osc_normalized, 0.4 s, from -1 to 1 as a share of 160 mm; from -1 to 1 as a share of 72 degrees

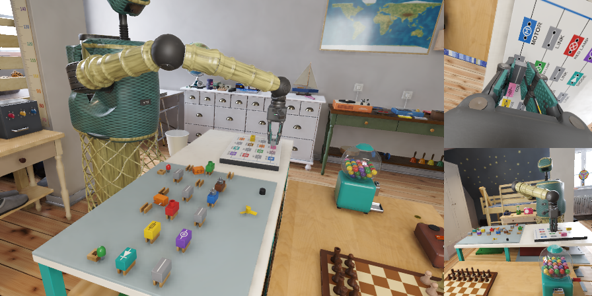R 788 263 89, 0 0 -100, -91 -42 0, 22. Base. Camera 1307 -755 441, -59 73 -34, 77 64 5

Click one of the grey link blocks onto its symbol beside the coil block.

[0.003, 0.010, -0.016, -0.003, 0.002, 0.012, 1.00, 0.000, 0.000, 0.000]
